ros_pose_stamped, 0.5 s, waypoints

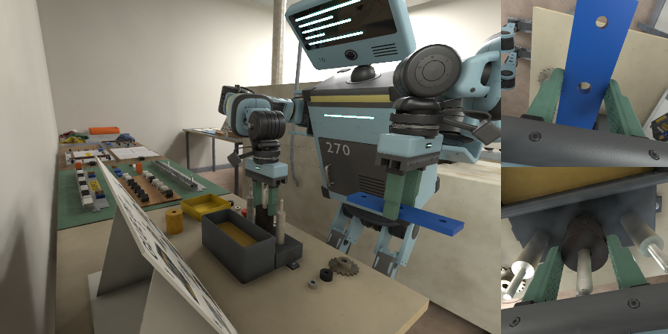R 473 -3 112, -1 0 -100, 1 -100 0, 48. L 439 301 207, 1 -1 -100, 100 -2 1, 44. Base. Camera 874 472 369, -58 -78 -24, -80 59 2
right_pose: {position: {x: 0.4728, y: -0.0025, z: 0.1120}, orientation: {x: 1.000, y: 0.004, z: -0.004, w: 0.001}}
right_gripper: {position: 0.0477}
left_pose: {position: {x: 0.4387, y: 0.3013, z: 0.2075}, orientation: {x: 0.714, y: 0.700, z: -0.001, w: 0.007}}
left_gripper: {position: 0.0439}
base: {forward: 0.0000, left: 0.0000, turn_left: 0.000}

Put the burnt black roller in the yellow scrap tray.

right_pose: {position: {x: 0.4735, y: -0.0093, z: 0.2625}, orientation: {x: 1.000, y: 0.003, z: -0.002, w: 0.000}}
right_gripper: {position: 0.0369}
left_pose: {position: {x: 0.4377, y: 0.3011, z: 0.2098}, orientation: {x: 0.714, y: 0.700, z: 0.002, w: 0.010}}
left_gripper: {position: 0.0329}
base: {forward: 0.0000, left: -0.0001, turn_left: 0.000}
